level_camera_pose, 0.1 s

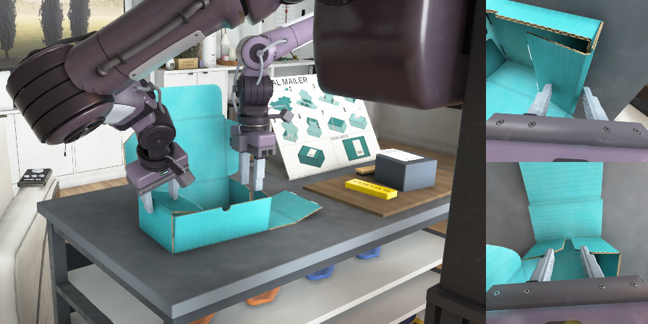R 27 375 1175, 0 100 1, 57 1 -82, 42. L -156 378 1053, -3 84 54, -78 32 -53, 48. Base. Camera 462, 1 27 96, 100 -2 0
R507594544500600501557501418042 L461594513497584554422532447048 B500500500

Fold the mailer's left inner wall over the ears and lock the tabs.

R507595543500600500557500418042 L462599514486588546418516444048
